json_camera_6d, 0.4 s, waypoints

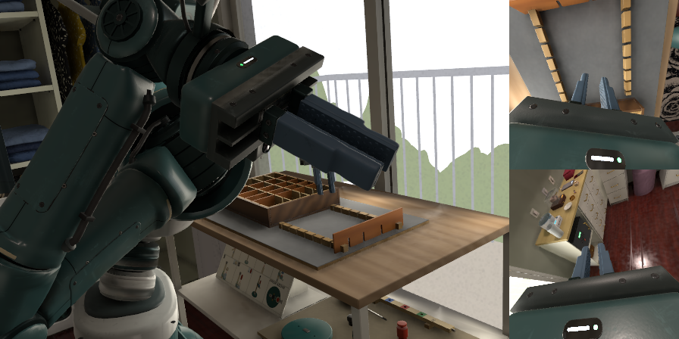R 76 -7 321, 80 49 -36, -59 49 -64, 15. L 191 53 1299, 14 99 5, -98 14 -17, 22. Base. Camera 479, -11 -97 -23
{"right": {"position": [0.076, -0.007, 0.321], "rotation": [0.139, -0.722, -0.678, -0.589, 0.490, -0.643], "gripper": 0.015}, "left": {"position": [0.191, 0.053, 1.299], "rotation": [0.173, 0.021, -0.985, -0.975, 0.145, -0.168], "gripper": 0.022}, "base": [0.000, 0.000, 0.000]}

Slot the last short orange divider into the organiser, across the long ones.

{"right": {"position": [0.076, -0.007, 0.322], "rotation": [0.143, -0.721, -0.678, -0.586, 0.490, -0.645], "gripper": 0.015}, "left": {"position": [0.221, 0.062, 1.250], "rotation": [-0.322, 0.152, -0.934, -0.943, 0.031, 0.330], "gripper": 0.022}, "base": [0.000, 0.000, -0.001]}
